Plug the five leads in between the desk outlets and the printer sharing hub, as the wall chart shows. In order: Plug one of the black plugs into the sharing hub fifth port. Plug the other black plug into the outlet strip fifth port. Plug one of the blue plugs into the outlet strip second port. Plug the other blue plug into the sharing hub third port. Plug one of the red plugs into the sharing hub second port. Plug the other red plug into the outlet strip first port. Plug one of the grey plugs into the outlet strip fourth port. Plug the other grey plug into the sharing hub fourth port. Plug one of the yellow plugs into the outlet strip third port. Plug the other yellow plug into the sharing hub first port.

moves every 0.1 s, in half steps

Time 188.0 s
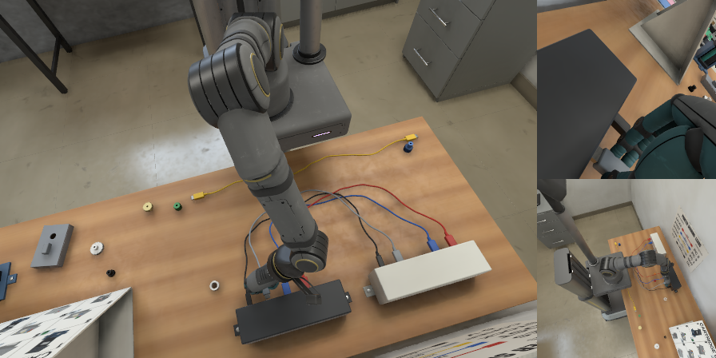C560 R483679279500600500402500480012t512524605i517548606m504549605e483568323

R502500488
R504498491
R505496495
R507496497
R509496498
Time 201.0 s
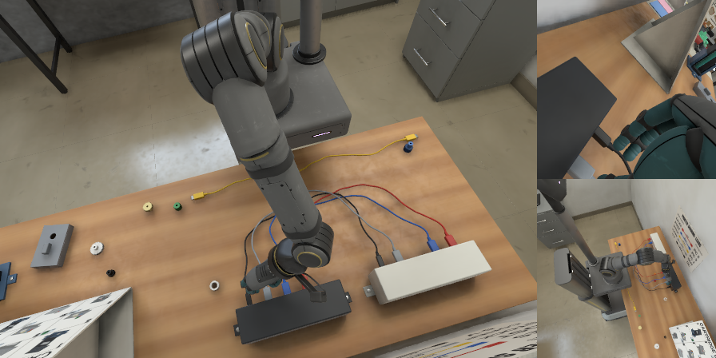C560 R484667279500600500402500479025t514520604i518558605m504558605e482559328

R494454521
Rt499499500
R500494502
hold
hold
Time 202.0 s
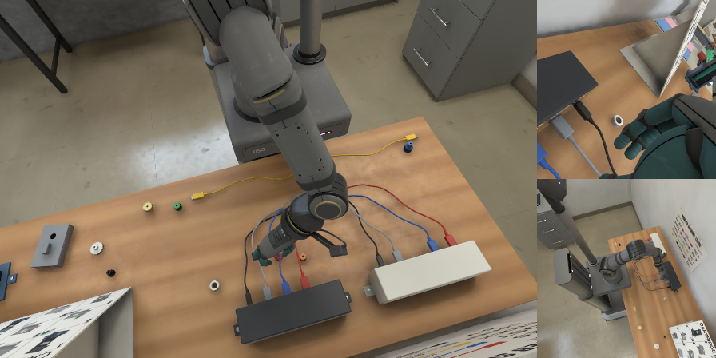C560 R494656293500600500407500464024t513522604i518558605m503559605e485547337

R587458591502462500500
R587456589502462500500
R589456590502462500500
R589458590502464500500
R589460590502464498500
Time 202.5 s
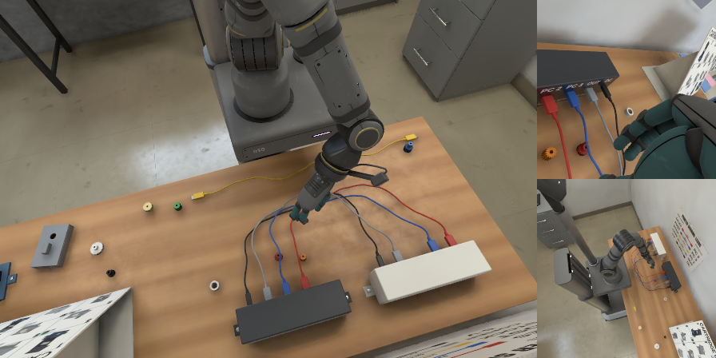C560 R513647313500600500421499439025t513521604i518558605m504558605e492537352

R589462592502464498500
R591464592500464498500
R590470596502466500500
R590478596502466500500
R588486599502466500500
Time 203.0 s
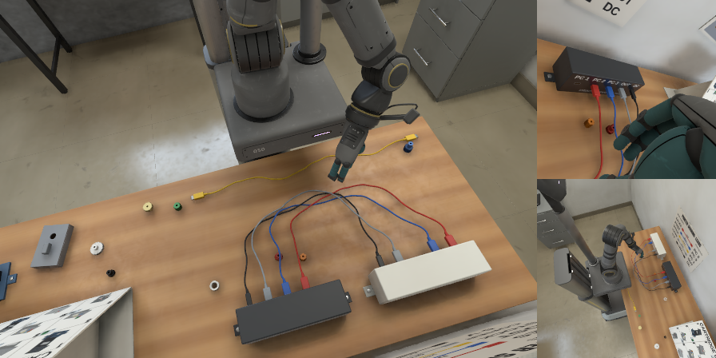C560 R533640334500600500440499420025t513521604i518558605m504558605e497533365

R585494603502466498500e529510487
R584504605502466498500e542520469
R582512605502466498500
R585522601502464498500
R584532597502464500500
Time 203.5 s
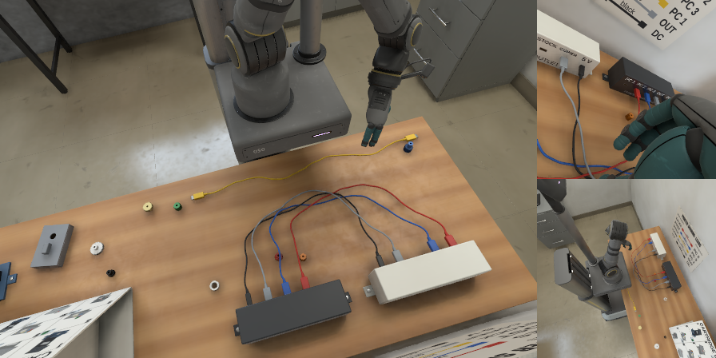C560 R551642357500600500463500407025t513521604i518558605m504558605e508537359

R587542589502464500500
R590550584500464498500
R593554578500462498500
R596554573500460498500
R598552565502458498500
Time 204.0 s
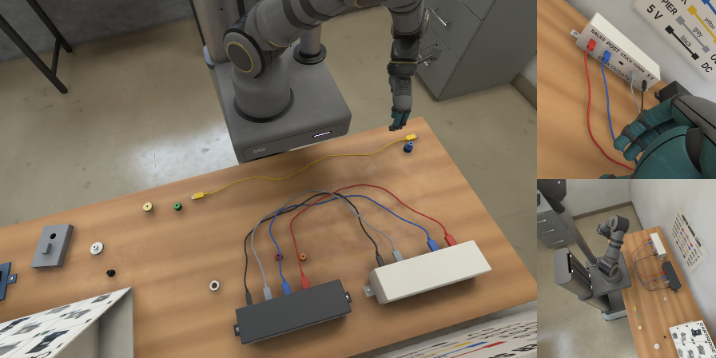C560 R572653375499600500491500400025t513521604i518558605m504558605e530552359

R601550557502456498500
R598556551500456498500
R593566546500458498500
R573582534500466498500
R551590522500476498500
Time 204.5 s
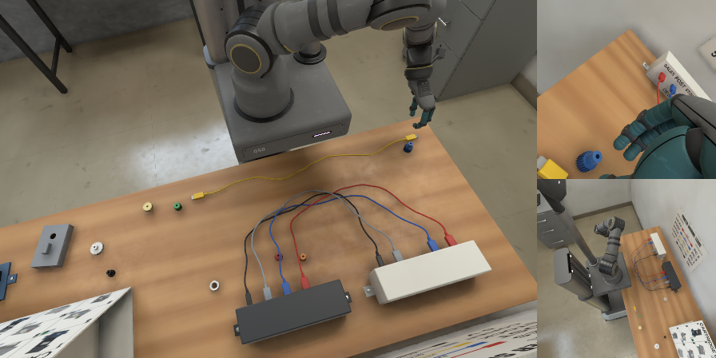C560 R591668386499600500520500402025t513521604i518558605m504558605e544567366

R529580509501486496500
R514558503
R504532499
hold
hold
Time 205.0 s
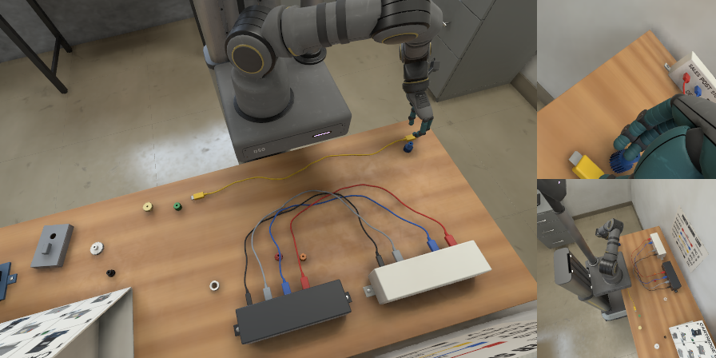C560 R594678387500600500524500403025t513521604i518558605m504558605e549576369

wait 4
R498498498
hold
hold
R499514496
R499530496
R499544496
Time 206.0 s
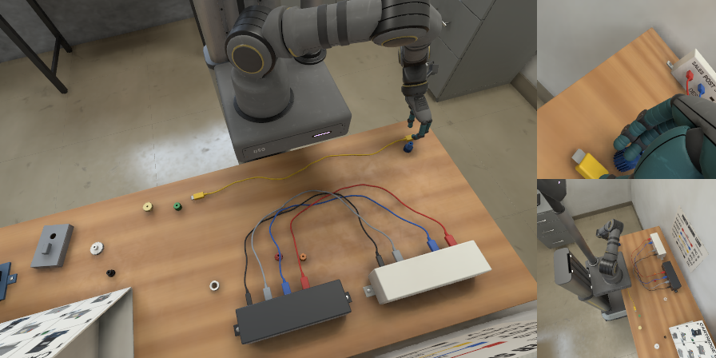C560 R594681387500600500524500403025t513521604i518558605m504558605e549578369

R501546496500498500500
R500540498
R498528498
R498514498
hold
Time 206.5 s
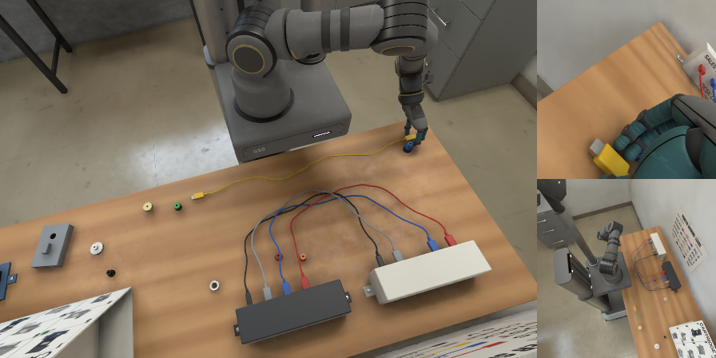C560 R594688386500600500525500403025t513521604i518558605m504558605e551583370

hold
Rt500501500i500497500m500498500
Rt500504500i500495500m500495500
Ri500495500
Rt500504500i500494500m500495500
Rt500503500i500494500m500495500
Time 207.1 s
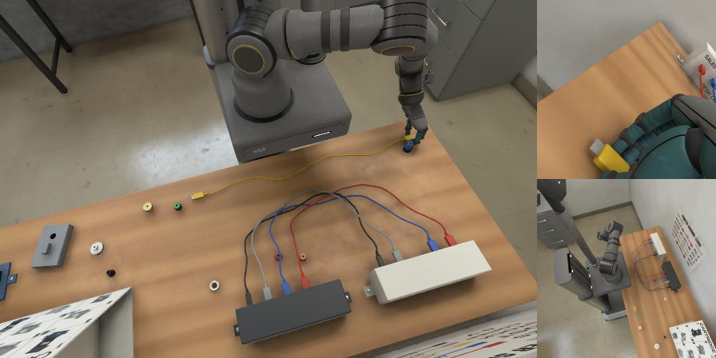C560 R594688386500600500525500403015t513524604i518552606m504552605e551583370

Rt500501500i500494500m500495500
Rt500502500i500497499m500499500
Rt501510497i499494497m500499498
Rt501517495i499491496m500497498
Rt502518494i499490496m500496498
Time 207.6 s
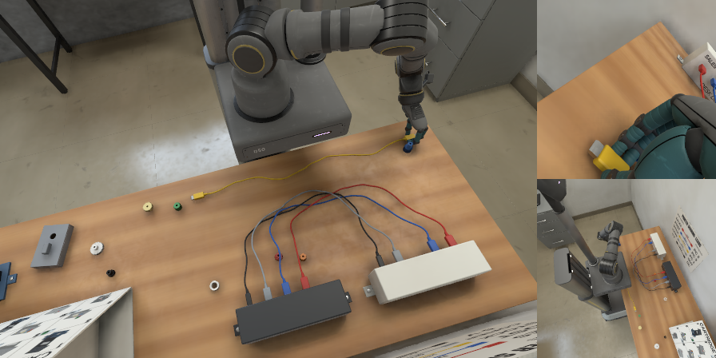C560 R594688387500600500525500403012t513526604i517550605m503551605e551583370

Ri500489496m500494498
Ri500488496
hold
hold
R498472498500502500500
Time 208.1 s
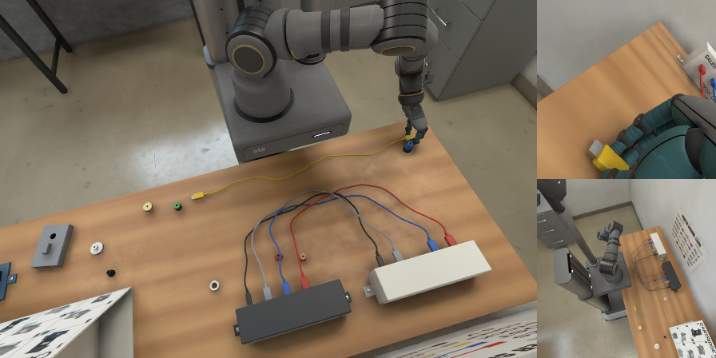C560 R594688386500600500525500403012t513526604i519550605m503551605e551583370

R499444494500504500500
R495412485500514500500
R493400472500524500500
R489412461502534500500
R486436453502542502500
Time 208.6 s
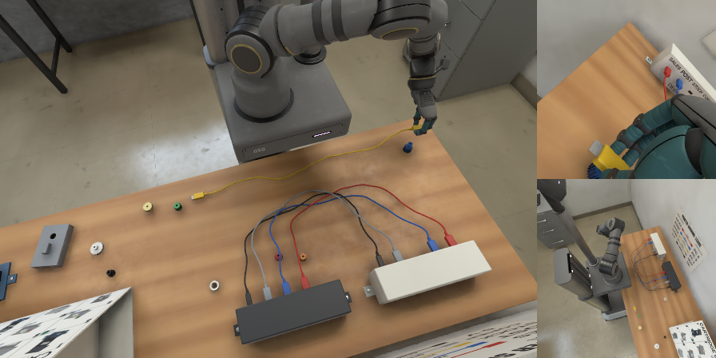C560 R593671382500600500510500401012t513526604i519550605m503551605e546572366

R483454446500544502500
R483460440500546502500
R478460429500546500500e478482463
R476460420500546500500e473482456
R472468411500544500500
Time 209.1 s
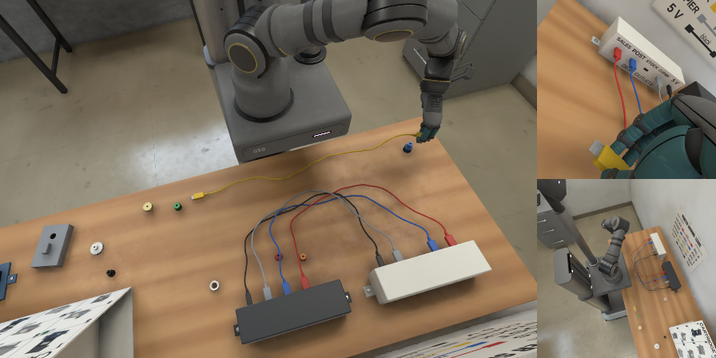C560 R589662367500600501476501403012t513526604i519550605m503551605e542567359

R470476407500544500500
R471488405500544502500
R471496405500546502500
R469502403500546500500
R469504401498544500500
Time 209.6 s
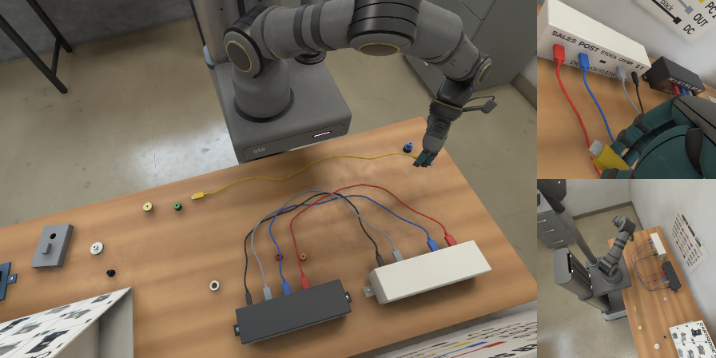C560 R582660346500600501444501417012t513526604i519550605m503551605e536566350

R467506400498544500500
R469506401500544502500
R471504403500544500500
R472502407500544500500
R473500414500544500500
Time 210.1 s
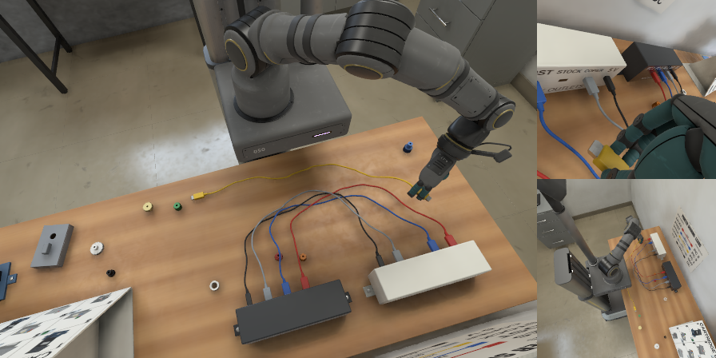C560 R576661325500600500420500440012t513526604i519550605m503551605e532569342

R474502418500546500500
R474506420500546500500
R475516424498544500500
R479542435498538500500
R483568446498530500500
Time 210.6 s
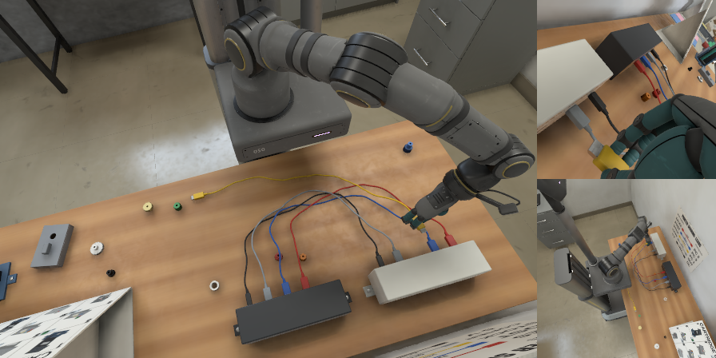C560 R572666309500600500405500469012t513526604i519550605m503551605e531577336

R488578463500520500500
R494570475
R499552482
R501534484
R500518488
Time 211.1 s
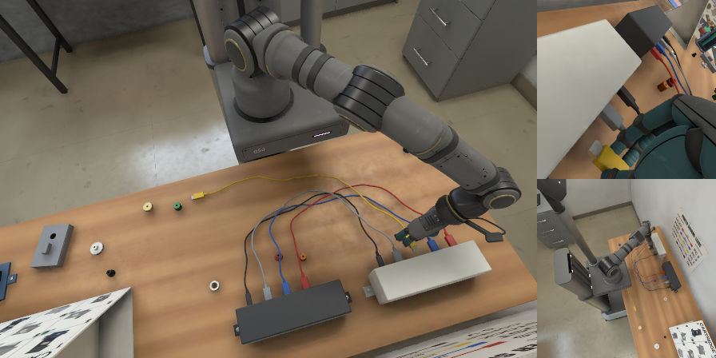C560 R571679304499600500403500476012t513526604i519550605m503551605e533591336

hold
hold
hold
R501500492
R503500482500502500500
R504500480
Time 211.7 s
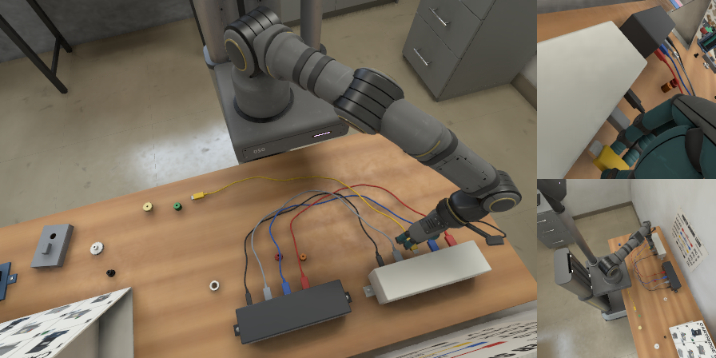C560 R572679302500600500403500476012t513526604i519550605m503551605e534593336

R501500482
R500498488
R501498492
R503498494t503517494i498488495
R507496497
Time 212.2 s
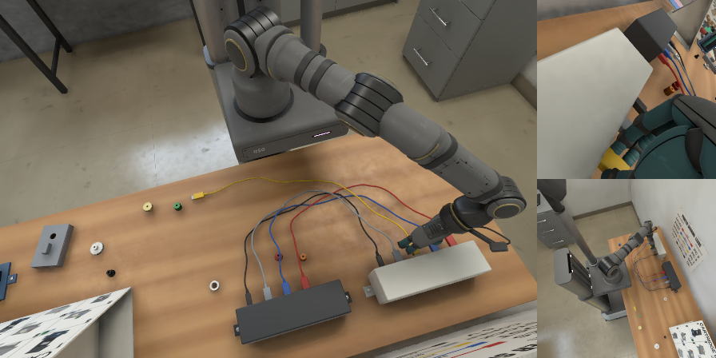C560 R572679300499600500403499476012t513526604i518550605m503551605e535596337

R507496497
R507496497
R501498496
R497502493
hold
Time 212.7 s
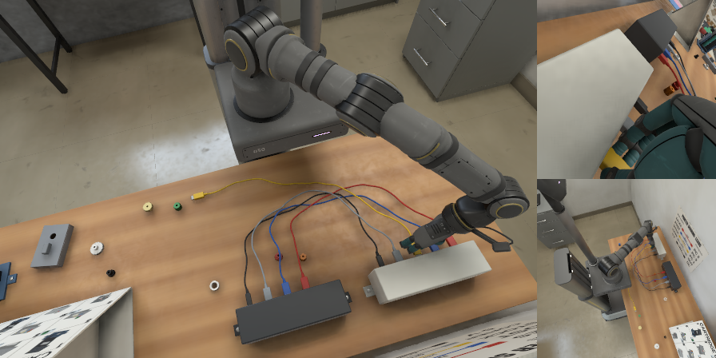C560 R573679300499600500403499476012t514526604i517551605m503550605e535597338

R497502493
hold
hold
R499498494498502498500t503521492i500485494m501494497
R499498494498506498500t504531485i499478490m501490495
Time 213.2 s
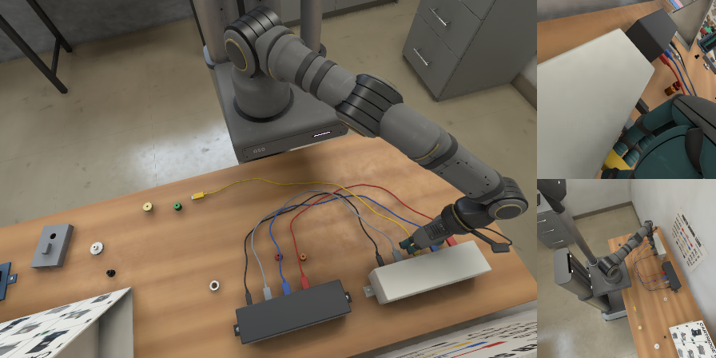C560 R573680299499600500403500477012t513526604i517550605m503550605e535597337

Rt505534482i499476488m501488494
R501500492500506500500i498475488
R504500491500506500500m500487494
R506500487500508500500
R507500485500508500500
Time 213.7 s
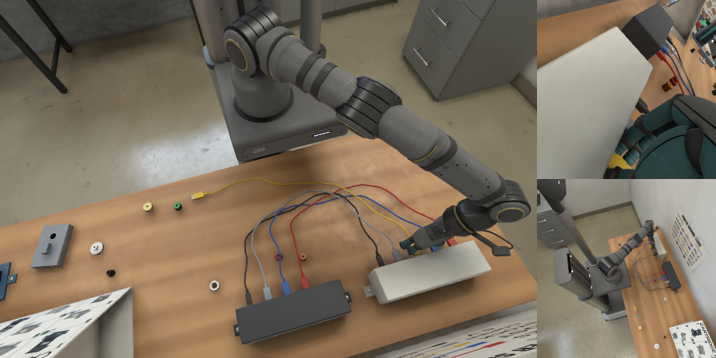C560 R573680299499600501402500482011t511527604i517550606m503551605e536600339

R505498483498506498500
R503498482498504498500
R502498480
R502500480
R502500480
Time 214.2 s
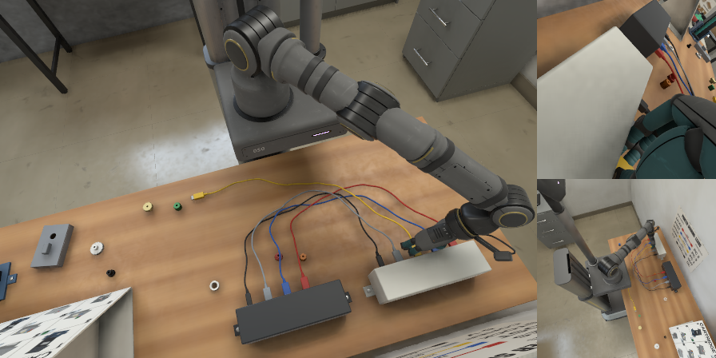C560 R574680298499600501401500485011t509528603i517551606m502552606e537605341

R499500484
hold
R498498487
hold
hold
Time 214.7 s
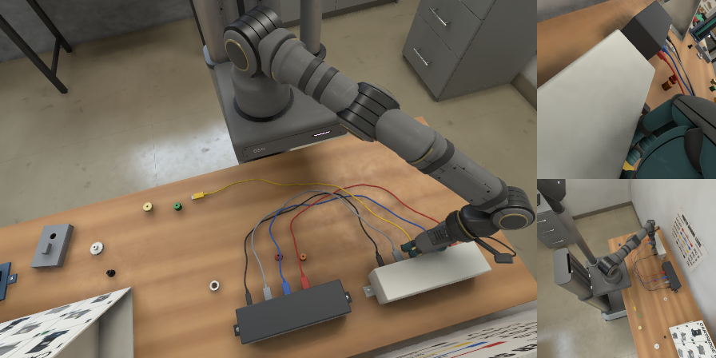C560 R574680297500600501401500485011t508528603i517550606m502552606e537605341

hold
R499498492498496500500t508527488i499480490m502488495
R499498496498494500500t508522492i499483493m502490496
R498498502498492498500t507519493i499485494m501491496
R497498508498492498500t506516495i499487495m500492497
R497498508t506515495i501489495m500493497
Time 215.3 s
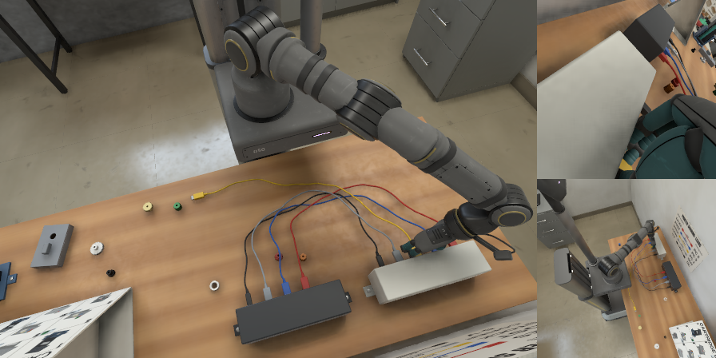C560 R573680297500600500402500481012t510527604i517550606m503552606e536600338

R497498506500496500500t505514496i500490496m500494498
Rt503513496m500495498
Ri499491497
Rt502512496m500496498
Rt501509498i499494498m500497499
R500498500t500503499i500498499m500499499
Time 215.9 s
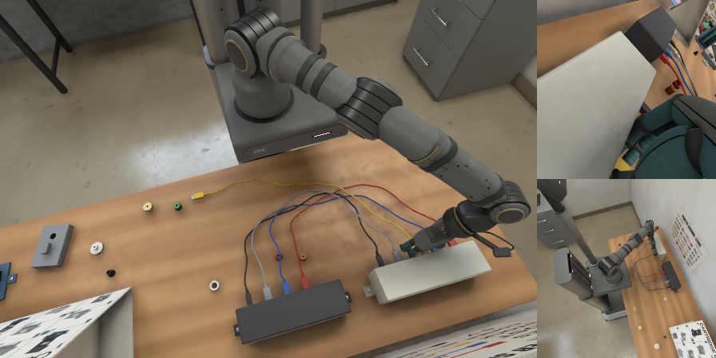C560 R573680298500600500402500479013t512526604i518551606m503551606e535599338

R500498498t500499500i501500500m500501500
Rt500499500i500501500m500501500
R498496498
R498486498t500499500m500501500
R498468502t501497500i500502500m500502500
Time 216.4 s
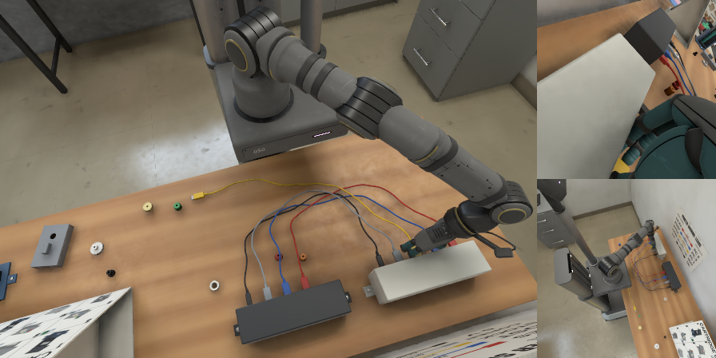C560 R574678297500600500402500479017t511524604i518553606m503554606e535599338

R496442513t501493500i500509499m500508499
R492420523t501498500i500504499m500503499
R490416531t501496500i500506500m500505500
R490426531
R492452521
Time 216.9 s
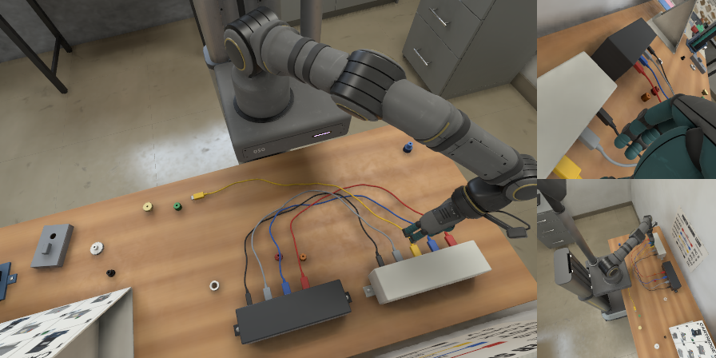C560 R572663303500600500402500479030t513518604i518561605m503560605e531583335

hold
hold
hold
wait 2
R471500505500508500500
R441500512500518500500
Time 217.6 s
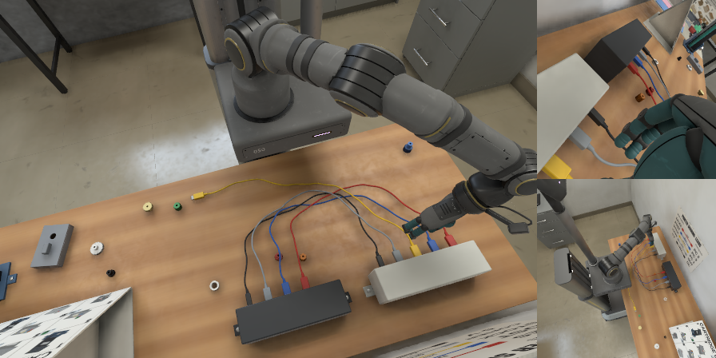C560 R571662304500600500402500480031t513518604i518561606m503561605e530580335

R403500519500530500500
R382500525502536500500
R367500528502540500500e422432482
R362500530502542500500
R363498528502542500500
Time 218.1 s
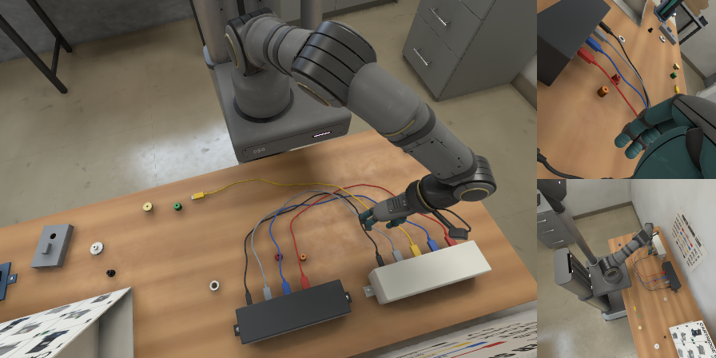C560 R547662309500600500400500506031t513518604i518561606m503561605e515567330

R363498528502542502500
R363498528502542502500
R361498527502542502500
R361498527500542500500
R361498527500542500500
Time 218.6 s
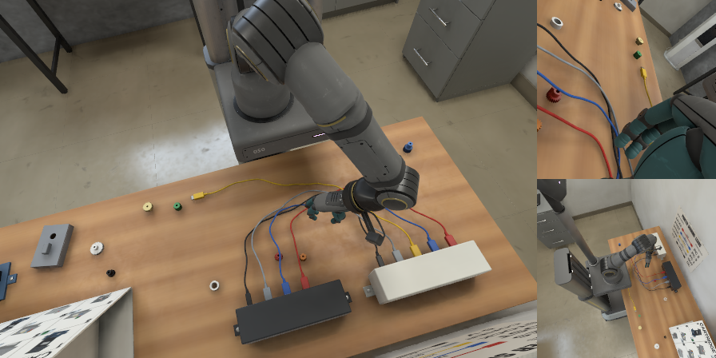C560 R517662314500600500407500537031t513518604i518561606m503561605e497555331

R363498526502540500500
R363498526502540502500
R365498526502540502500
R365500528500542502500
R364500530500542500500
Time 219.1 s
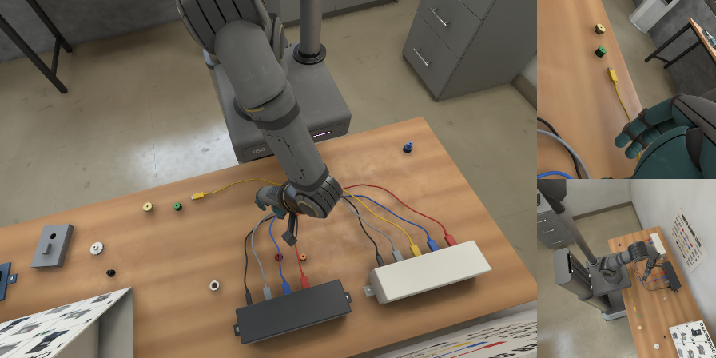C560 R487662320500600500423500563031t513518604i518561606m503561605e482548337

R366500534500540500500
R367500539502540500500
R370500545502540502500
R374496554500542502500
R381492563500542502500
